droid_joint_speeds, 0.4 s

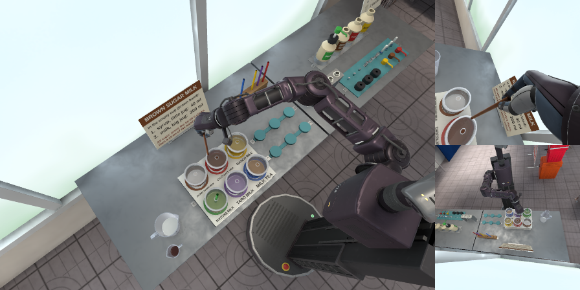R joints 103 11 -90 74 76 -69 45, 596 75 395, 0 0 -100, 92 38 0, 0, tips 13 30 105, 14 46 106, 5 37 56, -8 35 50, -18 34 45. Torso joints 742. Base. Camera 362 353 1186, 20 -32 -93, -82 -57 2

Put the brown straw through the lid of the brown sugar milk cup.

[-0.09, -0.42, -0.03, -0.38, 0.04, 0.16, -0.20, 1.00, 0.000, 0.000, 0.000, 0.000, 0.000, 0.000, 0.000, 0.000, 0.000, 0.000, 0.000, 0.000, 0.000, 0.000, 0.000, -0.001, 0.000, 0.000, 0.000]
